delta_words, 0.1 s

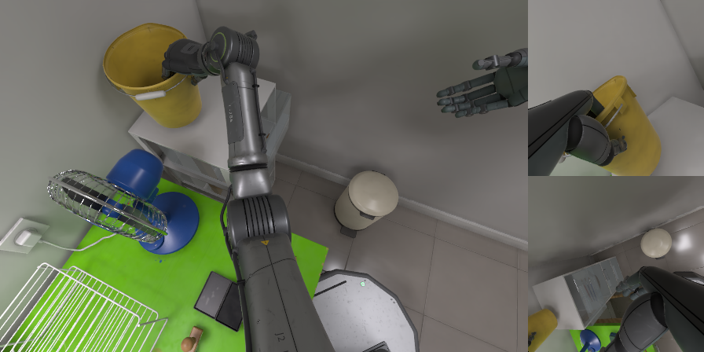R 408 399 399, -98 20 -5, 17 94 29, 114, tips 18 -12 147, 25 123 149, 5 124 149, -15 124 145, -33 123 122. L -219 474 515, -32 93 19, 80 37 -48, 0, tips 21 -47 148, 26 -63 150, 5 -60 148, -15 -59 144, -32 -68 130. Camera 1542, -4 91 42, 100 4 0

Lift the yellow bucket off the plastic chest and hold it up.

R left 10 down 1 near 2 tipnear 2 ccw 1 tipright 1 close 11t500508501i500492501m500491500r500492500l500494504 L right 23 up 2 near 13 tipnear 2 cw 10 tipright 1t497467483i497521490m501503498r501503498l500500500
